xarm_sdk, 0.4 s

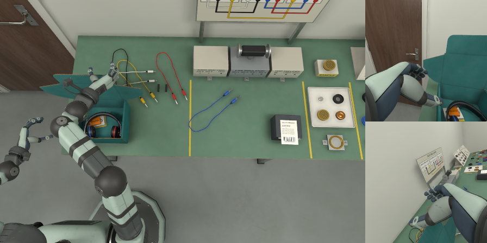R 674 -89 397, 90 27 -35, 26 -96 -6, 65, tips 13 1 105, 18 78 105, 3 78 105, -10 79 102. L 480 157 259, 52 -62 -59, -83 -53 -17, 66, tips 13 0 105, 17 -79 105, 3 -79 105, -11 -79 103. Base. Camera 230 -389 1260, 27 1 -96, 1 -100 0
right.set_servo_cartesian([673.6, -88.8, 396.7, -169.6, -68.9, 5.4])
right.set_gripper_position(687)
right.move_thumb(12.5, 0.5, 104.9)
right.move_index(17.7, 78.4, 105.4)
right.move_middle(3.3, 78.3, 105.3)
right.move_ring(-10.5, 79.4, 101.9)
left.set_servo_cartesian([480.3, 157.0, 259.4, -163.7, -52.3, -70.6])
left.set_gripper_position(696)
left.move_thumb(12.7, -0.1, 104.6)
left.move_index(17.5, -78.5, 105.5)
left.move_middle(3.3, -78.9, 105.5)
left.move_ring(-10.9, -79.4, 102.5)
base.move(0.0, 0.0, 0.0)

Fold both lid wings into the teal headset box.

right.set_servo_cartesian([680.2, -89.4, 393.8, -169.8, -69.0, 5.8])
right.set_gripper_position(697)
right.move_thumb(12.6, -0.2, 104.9)
right.move_index(17.7, 79.1, 105.6)
right.move_middle(3.6, 78.6, 105.3)
right.move_ring(-10.6, 79.9, 101.9)
left.set_servo_cartesian([516.1, 245.3, 256.3, -170.6, -54.1, -49.1])
left.set_gripper_position(694)
left.move_thumb(12.8, -0.9, 104.6)
left.move_index(17.4, -78.2, 105.4)
left.move_middle(3.4, -79.1, 105.5)
left.move_ring(-10.9, -79.6, 102.5)
